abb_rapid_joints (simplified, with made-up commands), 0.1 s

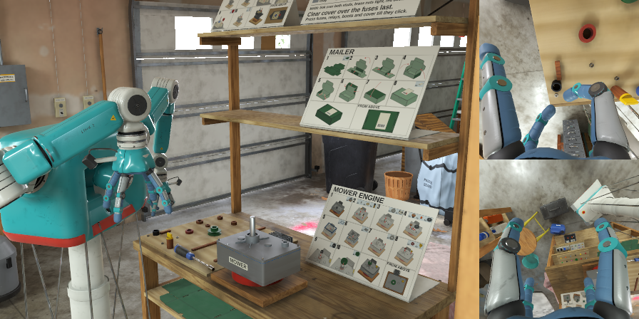R joints 73 75 -39 111 107 -113 -33, 387 -326 444, 0 1 -100, 0 100 1, 126, tips 0 -73 123, 72 0 123, 0 72 123, -72 0 123. L joints 3 122 -104 127 -61 -10 -28, -33 565 118, 0 0 -100, 99 13 0, 21, tips 0 17 111, 96 0 109, 0 -17 111, -96 0 109. Torso joints 638. Base. Camera 906 -1187 751, -31 93 -21, 95 32 -2
T_ROB_R: MoveAbsJ [73.2,75.0,-38.9,111.1,106.6,-112.9,-33.1], v10, fine, tool0;
T_ROB_R: g_MoveTo 126.1;
T_ROB_R: Set_thumb [0.0,-72.6,123.2];
T_ROB_R: Set_index [72.4,0.0,123.3];
T_ROB_R: Set_middle [0.0,72.4,123.3];
T_ROB_R: Set_ring [-72.4,0.0,123.3];
T_ROB_L: MoveAbsJ [3.2,122.1,-103.7,126.9,-61.5,-9.6,-27.8], v10, fine, tool0;
T_ROB_L: g_MoveTo 20.5;
T_ROB_L: Set_thumb [0.0,17.1,111.3];
T_ROB_L: Set_index [96.1,0.0,108.7];
T_ROB_L: Set_middle [0.0,-16.8,110.9];
T_ROB_L: Set_ring [-96.1,0.0,108.6];
Set_torso [638.2];
Set_base [0.0,0.0,0.0];

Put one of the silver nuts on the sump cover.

T_ROB_R: MoveAbsJ [73.2,75.0,-38.9,111.2,106.7,-112.9,-33.0], v10, fine, tool0;
T_ROB_R: Set_index [72.3,0.0,123.3];
T_ROB_R: Set_ring [-72.3,0.0,123.3];
T_ROB_L: MoveAbsJ [-4.3,115.3,-104.8,129.0,-55.3,-21.2,-37.6], v400, fine, tool0;
T_ROB_L: g_MoveTo 20.2;
T_ROB_L: Set_thumb [0.0,17.2,111.3];
T_ROB_L: Set_index [96.3,0.0,108.7];
T_ROB_L: Set_middle [0.0,-16.7,111.2];
T_ROB_L: Set_ring [-97.0,0.0,108.2];
Set_base [0.0,0.1,0.0];
